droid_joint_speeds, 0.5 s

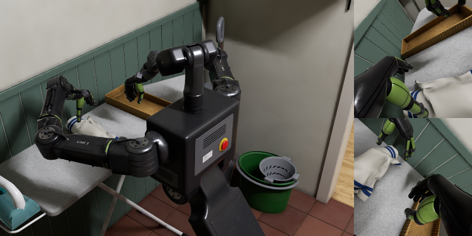R joints 91 48 -74 126 67 -88 65, 440 -132 1030, 0 1 -100, 98 19 0, 22, tips 15 28 125, 21 66 125, 4 65 125, -13 66 122, -27 68 109. L joints 84 25 -75 71 101 -62 -29, 579 20 986, 2 -10 -99, -32 94 -10, 96, tips 15 9 124, 21 -102 125, 4 -104 125, -12 -104 121, -28 -102 104. Torso joints 387. Base. Camera -701 904 1947, 55 -63 -55, -75 -66 0

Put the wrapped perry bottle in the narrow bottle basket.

[0.13, 0.44, 0.09, 0.08, 0.24, -0.03, -0.16, 0.76, 0.000, 0.000, 0.000, 0.000, 0.000, 0.000, 0.000, 0.000, 0.000, 0.000, 0.000, 0.000, 0.000, 0.000, 0.000, -0.15, 0.10, 0.26, -0.09, 0.40, -0.38, -0.84, 0.01, 0.000, 0.000, 0.000, 0.000, 0.000, 0.000, 0.000, 0.000, 0.000, 0.000, 0.000, 0.000, 0.000, 0.000, 0.000, -0.003, 0.000, 0.000, 0.000]
